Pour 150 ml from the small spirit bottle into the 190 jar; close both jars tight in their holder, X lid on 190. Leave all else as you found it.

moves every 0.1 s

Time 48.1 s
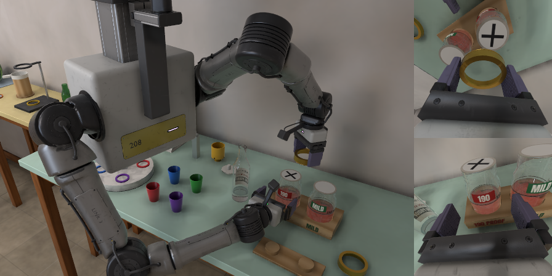C529 R558663454560512579579500439094e452666394 L576635468500600500466500594073e532538422

L482501513500476501500e501492505
Le502496503
L500500501
hold
L499502500
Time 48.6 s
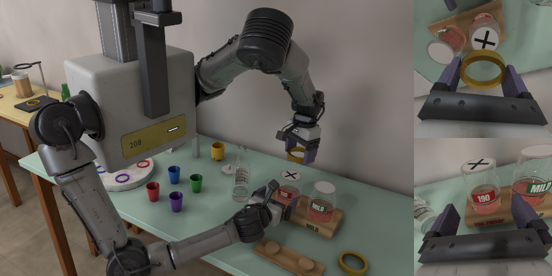C529 R558663454561512579579500439094e452666394 L573636470500600500453500588073e532537424

L494510497e501502499
L489520494e507499503
L488526494e510505500
L490526495e509513495
L494521497e507515494
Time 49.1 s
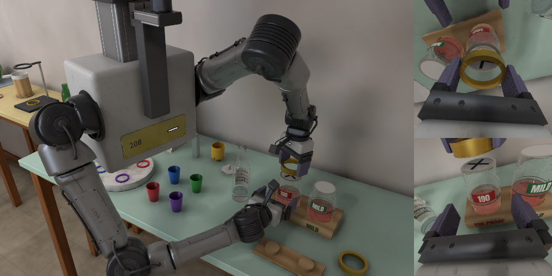C529 R558663454561512579579500439094e452666394 L568647468500600500453500588073e535540423

L497515499e506512496
L500511500e505509496
L500510500e505508497
L500510500e505508497
L500509500e504508498
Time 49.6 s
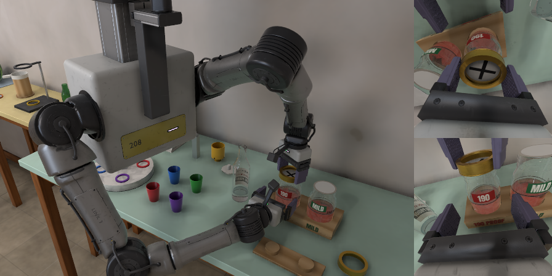C529 R558663454561512579579500439094e452666394 L568652468500600500453500588073e539545422

L500506500e503505499
Le502503499
hold
R499500500
hold
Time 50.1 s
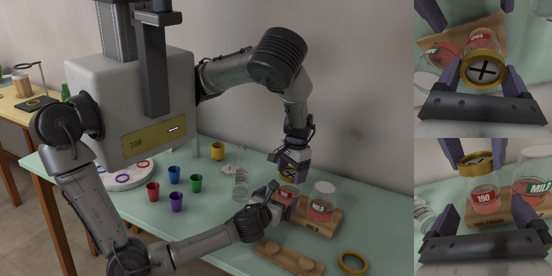C529 R558663454561512579579500439094e452666394 L568652468500600500453500588073e539546422

hold
hold
hold
hold
hold
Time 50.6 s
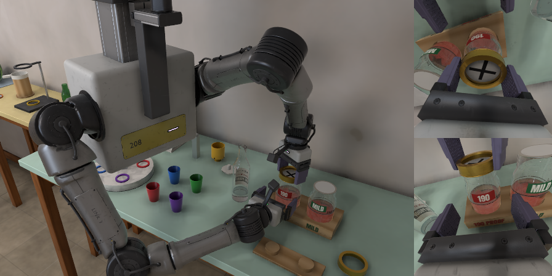C529 R558663454561512579579500439094e452666394 L568652468500600500453500588073e539546422

hold
hold
hold
hold
hold
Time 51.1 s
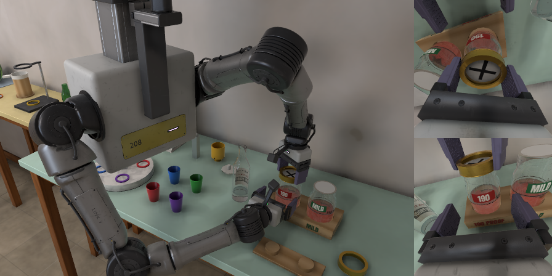C529 R558663454561512579579500439094e452666394 L568652468500600500453500588073e539546422

hold
hold
hold
hold
hold
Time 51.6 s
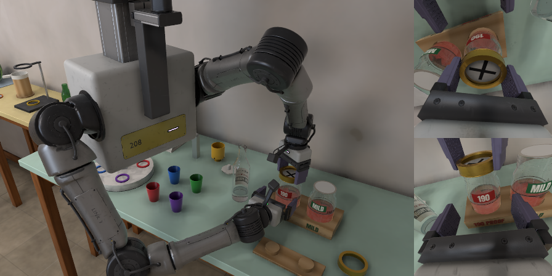C529 R558663454561512579579500439094e452666394 L568652468500600500453500588073e539546422

hold
hold
hold
hold
hold
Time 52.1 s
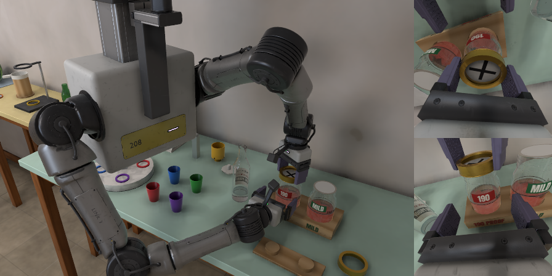C529 R558663454561512579579500439094e452666394 L568652468500600500453500588073e539546422

hold
hold
hold
hold
hold
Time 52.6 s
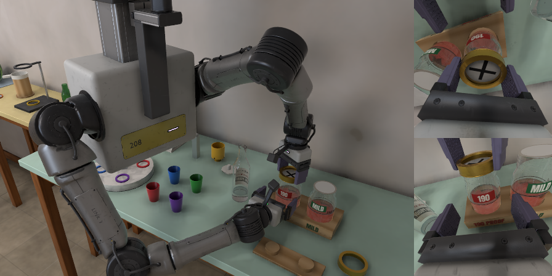C529 R558663454561512579579500439094e452666394 L568652468500600500453500588073e539546422

hold
hold
hold
hold
hold
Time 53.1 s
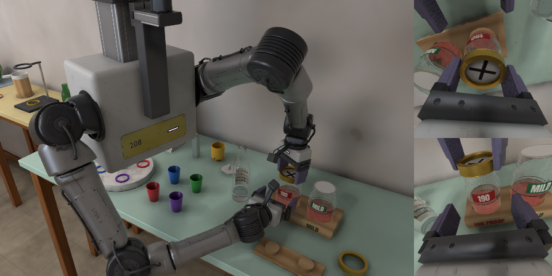C529 R558663454561512579579500439094e452666394 L568652468500600500453500588073e539546422

hold
hold
hold
hold
hold
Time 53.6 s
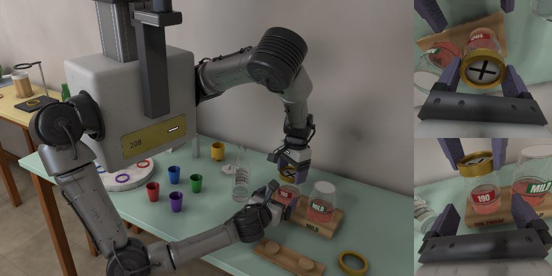C529 R558663454561512579579500439094e452666394 L568652468500600500453500588073e539546422

hold
hold
hold
hold
hold
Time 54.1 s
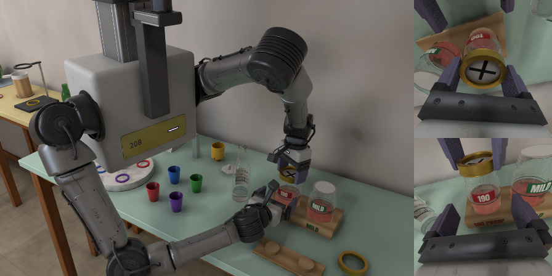C529 R558663454561512579579500439094e452666394 L568652468500600500453500588073e539546422

hold
hold
hold
hold
hold
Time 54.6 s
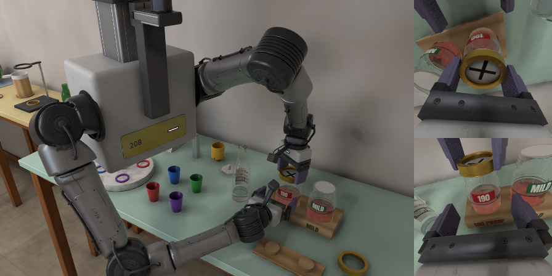C529 R558663454561512579579500439094e452666394 L568652468500600500453500588073e539546422

hold
hold
L500504500500502500500
L500504500500513499500
L500504500500526499500
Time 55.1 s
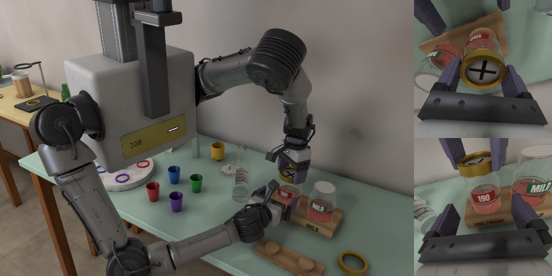C529 R558663454561512579579500439094e452666394 L568652468500600500464500593073e538546421

L500504500500541500500e494514491
L500504500500553500500e496512493
R500500500 L500504500500558500500e501505498
L500505500500559500500e501506497
L500504500500559500500e503502501
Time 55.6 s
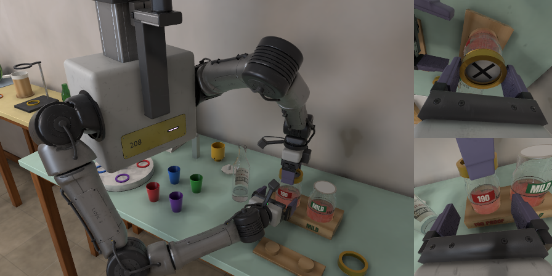C529 R558663454561512579579500439094e452666394 L568653467500600500555500584073e536549419

L500504500500559500500e501504499
L500504500500558500500e503503500
L500504500500559500500e503503500
L500504500500559500500e501505498
L500504500500559500500e502503500
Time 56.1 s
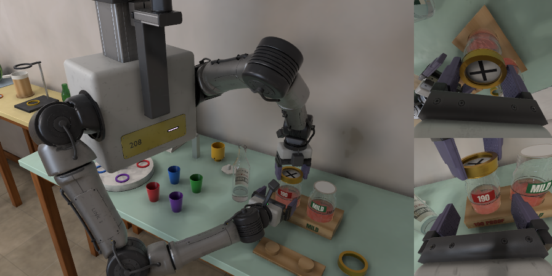C529 R558663454561512579579500439094e452666394 L568653467500600500600500495073e536550418

L500504500500559500500e501506498
L500504500500559500500e503502501
L500504500500559500500e502504499
L500504500500559500500e503503501
L500504500500559500500e502504499
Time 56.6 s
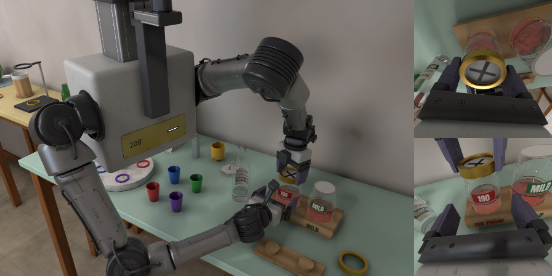C529 R558663454561512579579500439094e452666394 L568653467500600500545500411073e536550418

L500504500500559500500e501506499
L500504500500559500500e502503500
L500504500500559500500e500506498
L500504500500559500500e503502500
L500504500500559500500e501505498
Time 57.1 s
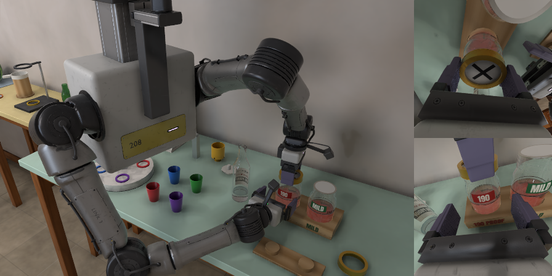C529 R558663454561512579579500439094e452666394 L568653468500600500445500416073e536550418

L500504500500559500500e502503500
L500504500500557500500e502503500
L500504500500549500500e500506497
R499499501500501500500 L500504500500537500510e498510495
L500504500500521500509
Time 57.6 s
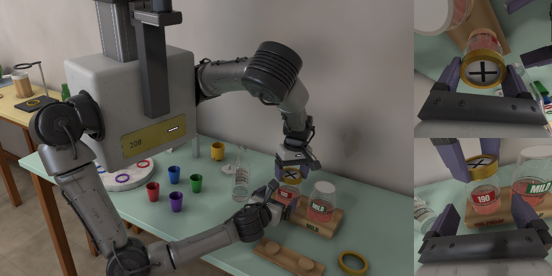C529 R558663454561512578579500438094e452666394 L568654468500600500401500484073e536552417

L500504500500508500500
hold
L500500500500499500500
L500499500500488500500
L500500500500474500500e505492505
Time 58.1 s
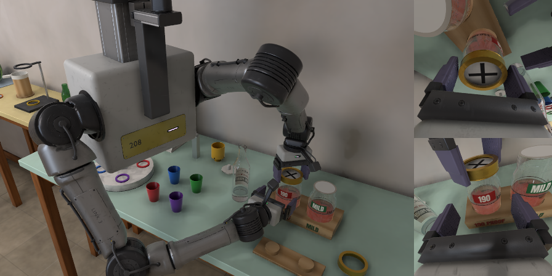C529 R558663454561512578579500438094e452666394 L568655468500600500403500475082e536553417

L500500500500459500500
L501499500500448500500e510485511
L500499500500443500500e511483513
L500500500500443500500e512483513
L500500500500443500500e513484515
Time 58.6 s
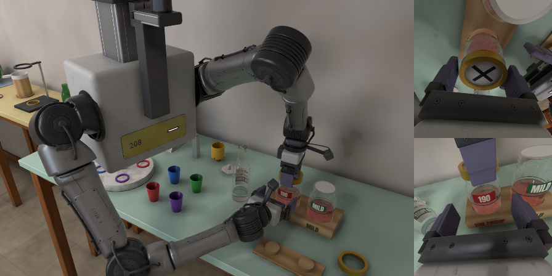C529 R558663454561512578579500438094e452666394 L568655468500600500463500407082e541545423

L500500499500443500500
L501499500500442500500
L500499500500442500500e504494506
L500500500500443500500e501499501
L500500500500443500500e499501499
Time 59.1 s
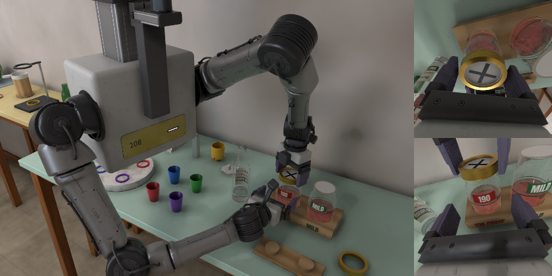C529 R558663454561512578579500438094e452666394 L568654468500600500562500421082e545541428

L500500500500442500500e500500500
L500500500500442500500e500500500
L500500500500442500500e500499500
L500500500500443500500e500500500
L500499500500443500500e499499500
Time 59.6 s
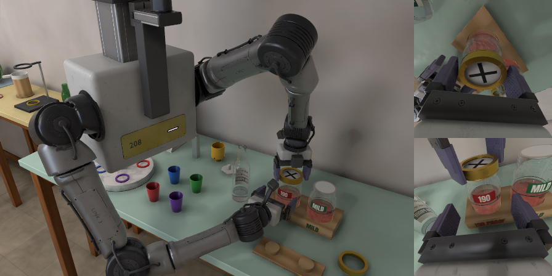C529 R558663454561512578579500438094e452666394 L568654468500600500599500514082e545540428

L500499500500443500500e500500501
L500500500500443500500e500500500
L500500500500442500500e500500500
L500500500500442500500e500500500
L500499500500442500500e500500500
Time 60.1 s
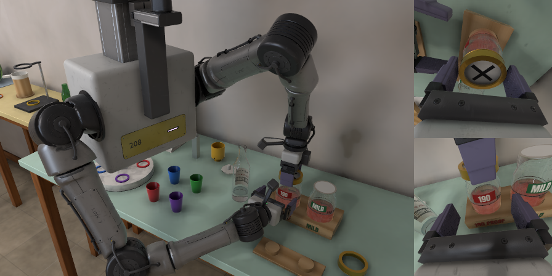C529 R558663454561512578579500438094e452666394 L568654468500600501538499592082e545540428

L500500500500443500500e500500500
L500500500500444500500e500500500
L500500500499453500500e500500500
L500499500499464500460
L500500500500480500460e500500500
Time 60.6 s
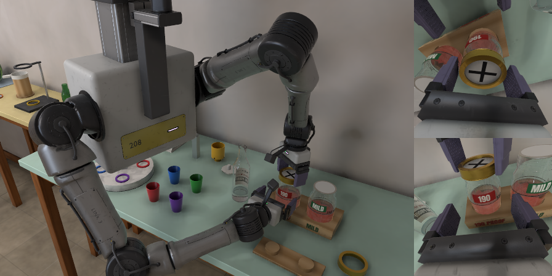C529 R558663454561512578579500438094e452666394 L568654468500600500458500591082e545540428

L500500500500493500460
hold
L500500500500500500460
L500500500500500500490
L500500500500500500490
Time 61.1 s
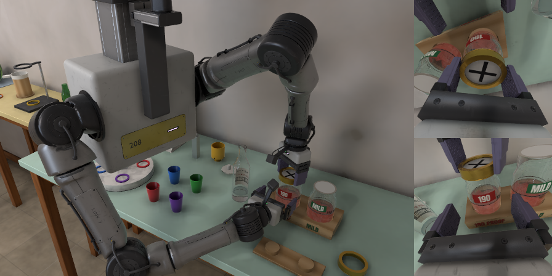C529 R558663454561512578579500438094e452666394 L568654468500600500456500590073e545540428

L500500500500500500490
hold
hold
hold
hold
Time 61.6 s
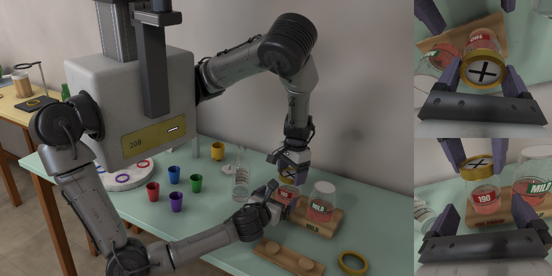C529 R558663454561512578579500438094e452666394 L568654468500600500456500590073e545540428

hold
hold
hold
hold
hold
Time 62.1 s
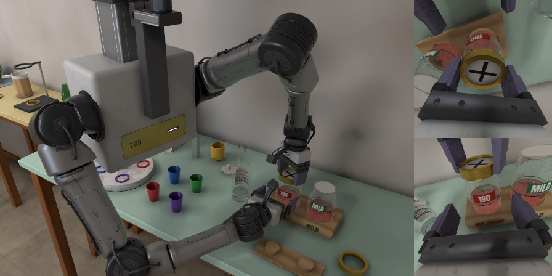C529 R558663454561512578579500438094e452666394 L568654468500600500456500590073e545540428

L500502500500507500500
L500504500500515500500
L500504500500530500500
L500504500500544500500
L500504500500552500500e490518485
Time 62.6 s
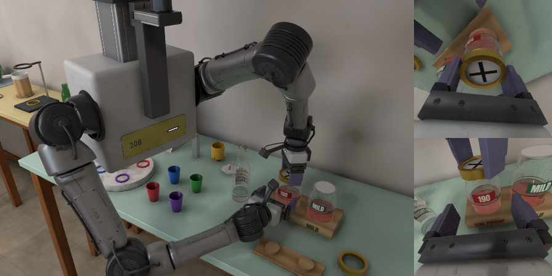C529 R558663454561512578579500438094e452666394 L568654467500600500503500600073e542544424

L500505500500553500500e491518486
L500505500500553500500e491518487
L500505500500553500500e491519487
L500505500500553500500e494515490
L500505500500550500500e501505498
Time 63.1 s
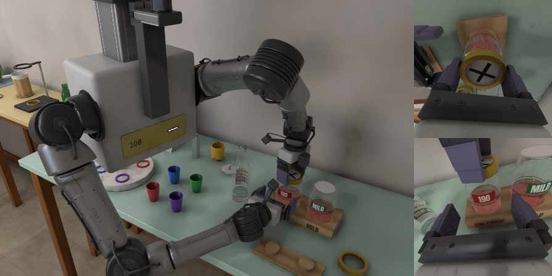C529 R558663454561512578579500438094e452666394 L568654467500600500583500556073e537551418

Re503495489 L500504500500532500500e504501502
Re507490479 L500504500500513500500e503502501
Re509486474
Re509485476
R504501506e512488488 L500504500500513500500
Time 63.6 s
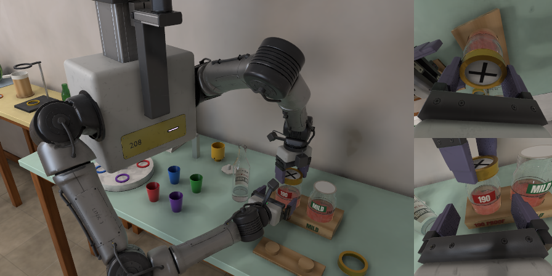C529 R558663454561512578579500438094e455661384 L568654467500600500593500538073e537550419

R512504515e516494507 L500504500500533500500e498510495
R518506524e520498520 L500505501500548500500e501505499
R520507527e522496522 L500505501500552500500e501506498
R519507526e521496522 L500505501500547500500e502504499
R518505523500500500460 L500505500500538500500e505501502
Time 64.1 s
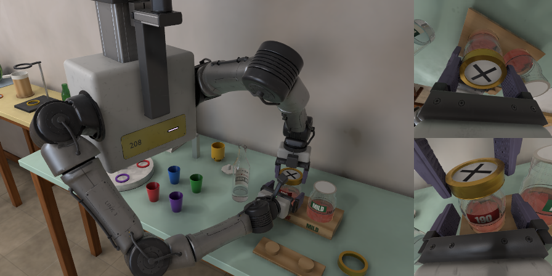C529 R567666466561512578579500438094e465659392 L568654467500600500592500461073e536552418

R512504517500500500460 L500504500500525500500e505500503
R505502508500500500460
hold
hold
R500500500500500500460
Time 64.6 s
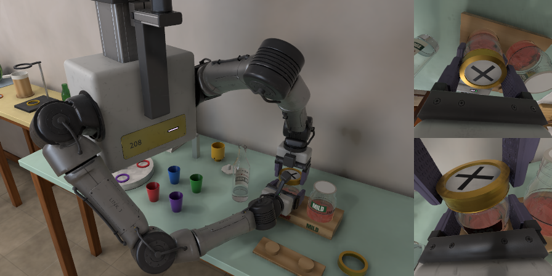C529 R570667469561512578579500438082e468658397 L568654467500600500585500447073e537550419

R499500500500500500490
R499500500500500500490
R499500500500500500490
L500504500500504500500
L500504500500510500500
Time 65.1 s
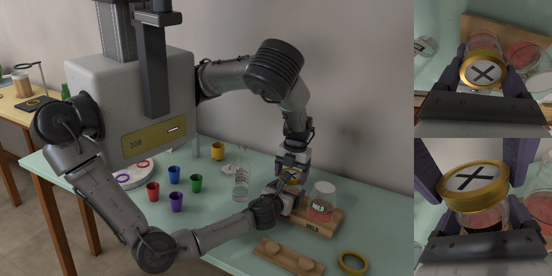C529 R570667469561512578579500438082e468658397 L568654467500600500583500444073e537551418

L500504500500514500500
L500504500500515500500
L500504500500514500500
L500504500500513500500e504502501
L500504500500513500500e509495506
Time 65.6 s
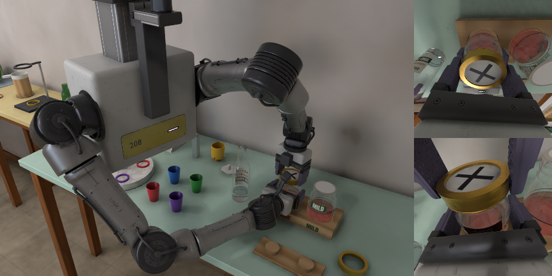C529 R570667469561512578579500438082e468658397 L568654467500600500568500427073e536552417

L500504500500514500500e508495506
L500504500500515500500
L500504500500516500500
R500500500500499500500 L500500500500498500500
L499500500500494500490
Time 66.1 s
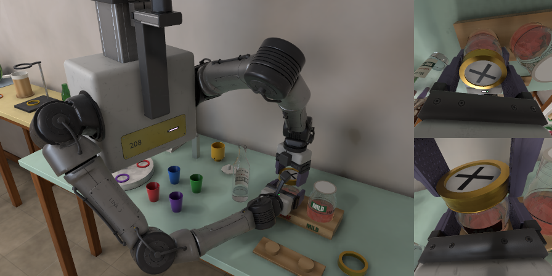C529 R570667469562512578578500438082e468658397 L568655467500600500564500423073e537550419

L500500500500497500490
R500500500 L500500500500502500490
hold
hold
hold
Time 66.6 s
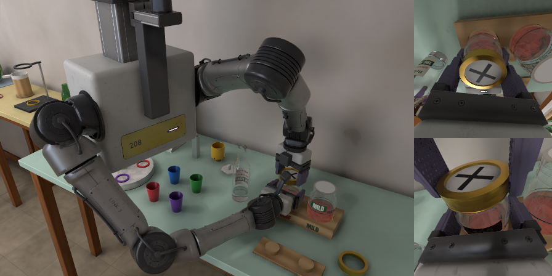C529 R570667469562512578578500438082e468658397 L568655467500600500564500423072e537550419

hold
hold
hold
L500500500500501500500
hold
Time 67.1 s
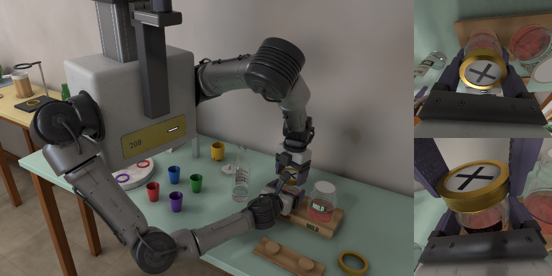C529 R570667469562512577578500437082e468658397 L568655468500600500564500423072e537550419

hold
hold
hold
hold
hold
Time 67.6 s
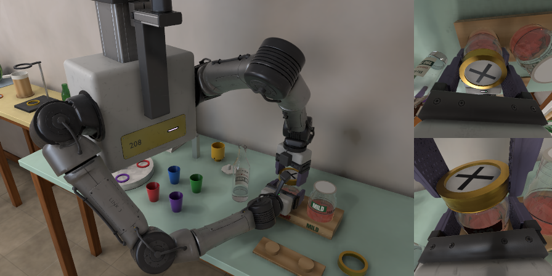C529 R570667469562512577578500437082e468658397 L568655468500600500564500423072e537550419

hold
hold
hold
hold
hold
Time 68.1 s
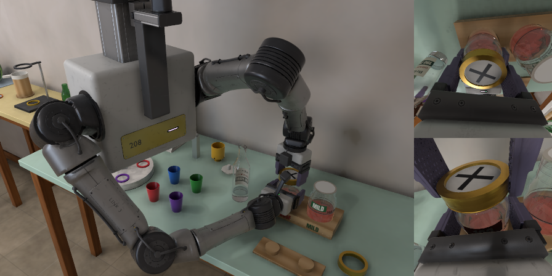C529 R570667469562512577578500437082e468658397 L568655468500600500564500423072e537550419

hold
hold
hold
hold
hold
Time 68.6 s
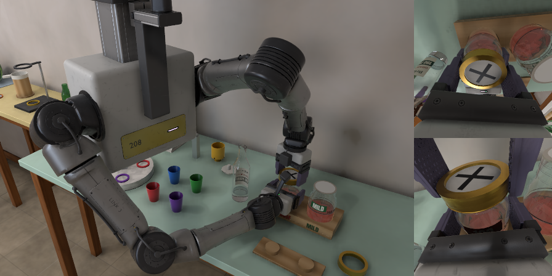C529 R570667469562512577578500437082e468658397 L568655468500600500564500423072e537550419

hold
hold
hold
hold
hold
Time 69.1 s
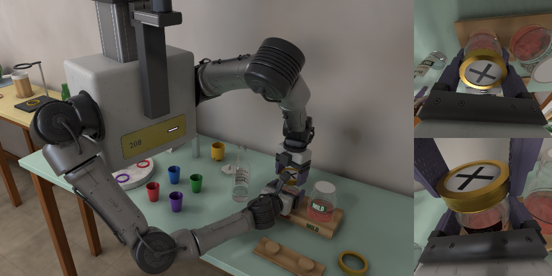C529 R570667469562512577578500437082e468658397 L568655468500600500564500423072e537550419

hold
hold
hold
hold
hold
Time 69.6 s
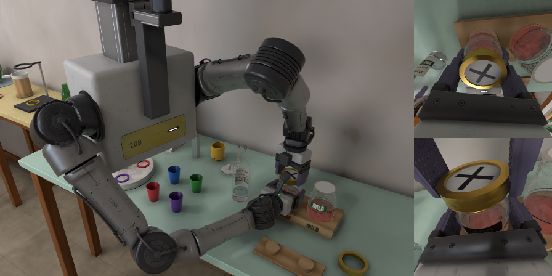C529 R570667469562512577578500437082e468658397 L568655468500600500564500423072e537550419

hold
hold
hold
hold
hold
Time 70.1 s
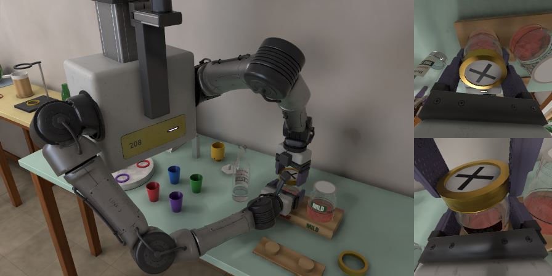C529 R570667469562512577578500437082e468658397 L568655468500600500564500423072e537550419

hold
hold
hold
hold
hold
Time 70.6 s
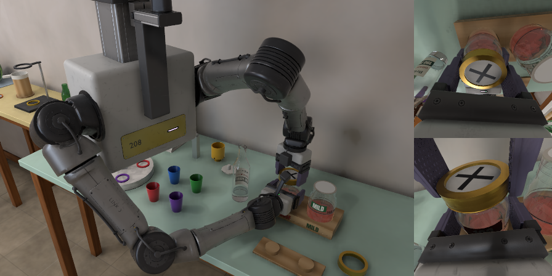C529 R570667469562512577578500437082e468658397 L568655468500600500564500423072e537550419

hold
hold
hold
hold
hold
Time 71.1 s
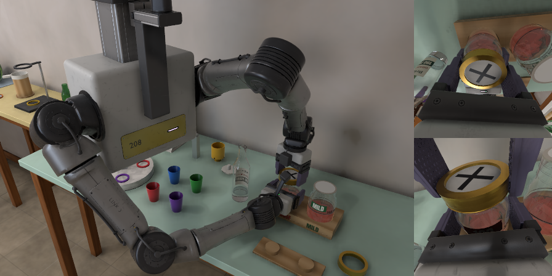C529 R570667469562512577578500437082e468658397 L568655468500600500564500423072e537550419

hold
hold
hold
hold
hold
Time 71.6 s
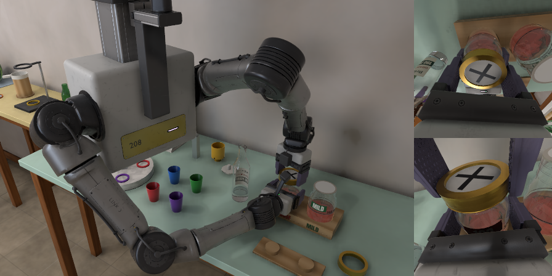C529 R570667469562512577578500437082e468658397 L568655468500600500564500423072e537550419

hold
hold
hold
hold
hold
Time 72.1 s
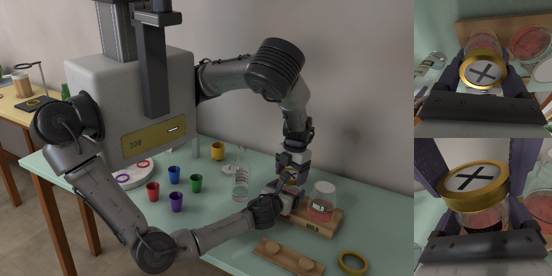C529 R570667469562512577578500437082e468658397 L568655468500600500564500423072e537550419

hold
hold
hold
hold
hold
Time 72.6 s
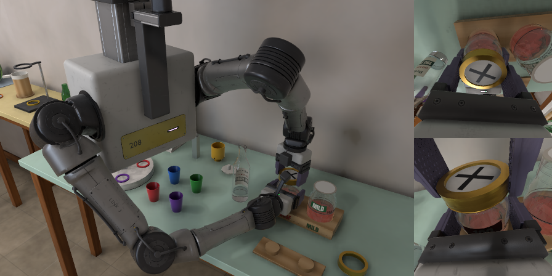C529 R570667469562512577578500437082e468658397 L568655468500600500564500423072e537550419

hold
hold
hold
hold
hold
